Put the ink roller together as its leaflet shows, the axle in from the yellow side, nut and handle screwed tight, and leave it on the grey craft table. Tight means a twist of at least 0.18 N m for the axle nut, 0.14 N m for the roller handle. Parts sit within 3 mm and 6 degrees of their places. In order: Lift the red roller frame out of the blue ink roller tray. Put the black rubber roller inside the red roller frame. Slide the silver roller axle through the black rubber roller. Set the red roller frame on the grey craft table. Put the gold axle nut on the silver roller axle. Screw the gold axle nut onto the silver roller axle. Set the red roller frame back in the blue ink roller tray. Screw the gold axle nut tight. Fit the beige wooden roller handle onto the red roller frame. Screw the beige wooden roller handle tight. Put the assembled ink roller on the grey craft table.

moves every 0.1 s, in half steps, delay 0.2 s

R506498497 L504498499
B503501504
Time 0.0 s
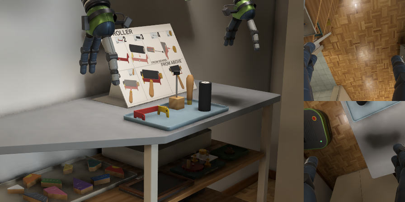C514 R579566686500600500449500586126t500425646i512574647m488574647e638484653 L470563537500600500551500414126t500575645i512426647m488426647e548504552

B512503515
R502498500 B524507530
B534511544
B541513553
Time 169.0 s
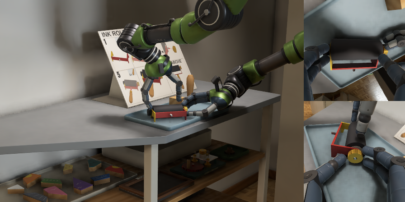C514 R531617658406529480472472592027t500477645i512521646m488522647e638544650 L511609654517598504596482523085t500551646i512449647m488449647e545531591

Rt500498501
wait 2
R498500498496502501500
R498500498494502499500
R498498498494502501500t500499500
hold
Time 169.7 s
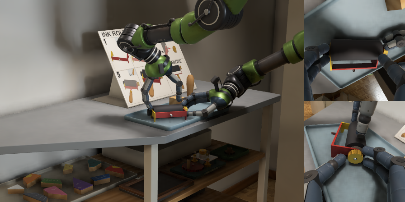C514 R531617658407530480472473592028t500476646i512521646m488522647e637543650 L511609654517598504596483523085t500551646i512449647m488449647e545531591

Ri500501500
R500498500500500500500
hold
Rt500500499
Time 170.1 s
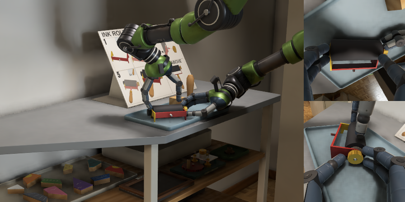C514 R531617658406529480473475593029t500476646i512522646m488522647e637543650 L511609654517598504596482523085t500551646i512449647m488449647e545531591

Rt500501499
hold
Rt500501500 L502504500
L504510499
L504514499
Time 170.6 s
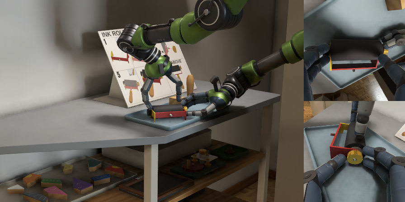C514 R530617658406529480473475593029t500477645i512522646m488522647e636543650 L511609654517598504596482523085t500551646i512449647m488449647e545531591

L506516499
L506518499
R500500500 L506518499
L506518499
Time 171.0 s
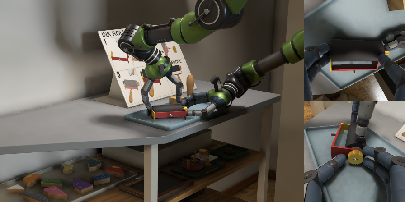C514 R531617657406529480473475593028t500477645i512522646m488522647e636543651 L511610654515599504596484524085t500551646i512450647m488449646e545530592

L506518499i500499500
L506520499
hold
L508518497i500498500
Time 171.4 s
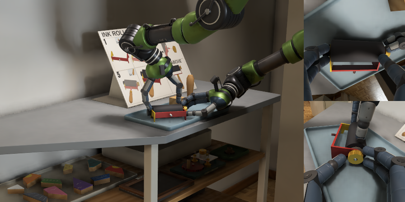C514 R531617657406529480473475593028t500477645i512522646m488522647e636543651 L510610654514599503596486524084t500551646i512450646m488450646e545531592

hold
Lm500499502
Li500497501
hold
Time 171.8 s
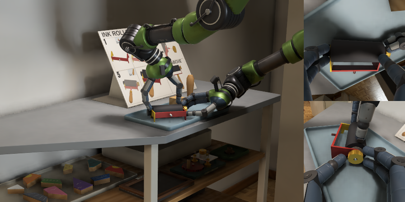C514 R531617658406529480473475593028t500477645i512522646m488522647e636543651 L511610654513599503596486524085t500551646i512450646m488449646e546531592

hold
Rt500504500i500496500m500495500 Lm500499502
hold
Rt500504500i500496500m500495500 Li500497500
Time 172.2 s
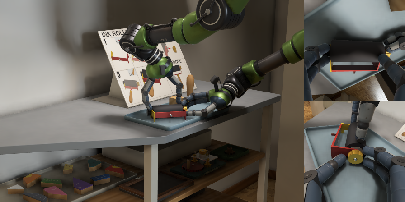C514 R531617658406529480473475593025t500479645i512521646m488520647e636543651 L511610654513599503596486524085t500551646i512450647m488449646e546531592

Rt500504500i500496500m500495500 Lm500499502
Rt500499500i500495500m500499500
Rt500499500 Li500496500m500499502
Rt500508497i500495498m500493497 Lm500499503
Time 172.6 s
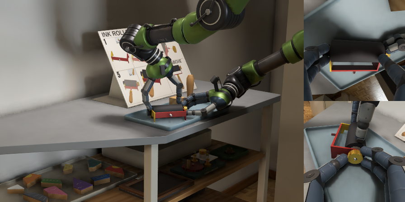C514 R531617658406529480473475593021t500480646i512517647m488518647e636543651 L511610654513599503596486524085t500551646i512450647m488449646e546531592

Rt500518493i500490496m500487495
Rt500521491i500487494m500484494
Rt500516494i500490496m500488496
Ri500490496m500487495
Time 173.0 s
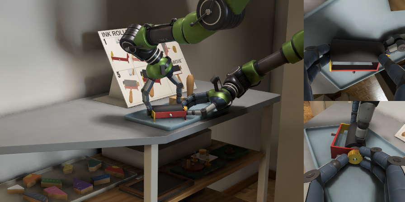C514 R531617657406529480473475593016t500483644i512516646m488516646e636543651 L511610654513599503596486524085t500551646i512450647m488449647e546531591

Rt500514494
Lm500498501
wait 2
Li500495501
R498502502 Lm500498501
Li500495500
